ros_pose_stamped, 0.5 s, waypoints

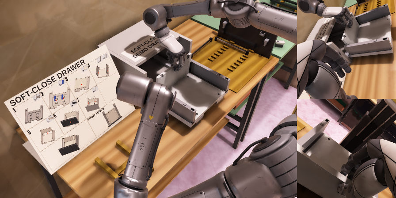R 661 -159 152, -3 4 -100, -100 2 3, 7, tips 17 38 134, 26 61 135, 8 61 136, -11 47 60. L 503 194 263, 0 0 -100, -56 83 0, 46, tips 13 -20 134, 25 -82 136, 6 -82 135, -11 -82 131. Base. Camera 66 668 976, 47 -52 -71, -74 -67 0
right_pose: {position: {x: 0.6611, y: -0.1586, z: 0.1521}, orientation: {x: -0.701, y: 0.713, z: 0.024, w: 0.001}}
right_gripper: {position: 0.0066}
right_thumb: {thumb_x: 0.0166, thumb_y: 0.0384, thumb_z: 0.1341}
right_index: {index_x: 0.0262, index_y: 0.0611, index_z: 0.1350}
right_middle: {middle_x: 0.0078, middle_y: 0.0612, middle_z: 0.1358}
right_ring: {ring_x: -0.0109, ring_y: 0.0468, ring_z: 0.0605}
left_pose: {position: {x: 0.5033, y: 0.1943, z: 0.2627}, orientation: {x: -0.295, y: 0.955, z: -0.002, w: 0.000}}
left_gripper: {position: 0.0461}
left_thumb: {thumb_x: 0.0135, thumb_y: -0.0197, thumb_z: 0.1343}
left_index: {index_x: 0.0247, index_y: -0.0820, index_z: 0.1356}
left_middle: {middle_x: 0.0063, middle_y: -0.0820, middle_z: 0.1353}
left_ring: {ring_x: -0.0112, ring_y: -0.0824, ring_z: 0.1313}
base: {forward: 0.0000, left: 0.0000, turn_left: 0.000}

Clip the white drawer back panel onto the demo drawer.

right_pose: {position: {x: 0.6611, y: -0.1583, z: 0.1465}, orientation: {x: -0.701, y: 0.713, z: 0.023, w: 0.002}}
right_gripper: {position: 0.0000}
right_thumb: {thumb_x: 0.0171, thumb_y: 0.0404, thumb_z: 0.1330}
right_index: {index_x: 0.0256, index_y: 0.0602, index_z: 0.1341}
right_middle: {middle_x: 0.0076, middle_y: 0.0597, middle_z: 0.1348}
right_ring: {ring_x: -0.0109, ring_y: 0.0463, ring_z: 0.0604}
left_pose: {position: {x: 0.5031, y: 0.1943, z: 0.2628}, orientation: {x: -0.295, y: 0.955, z: -0.002, w: 0.000}}
left_thumb: {thumb_x: 0.0138, thumb_y: -0.0195, thumb_z: 0.1343}
left_index: {index_x: 0.0247, index_y: -0.0824, index_z: 0.1356}
left_ring: {ring_x: -0.0112, ring_y: -0.0822, ring_z: 0.1313}
base: {forward: 0.0000, left: 0.0001, turn_left: 0.000}
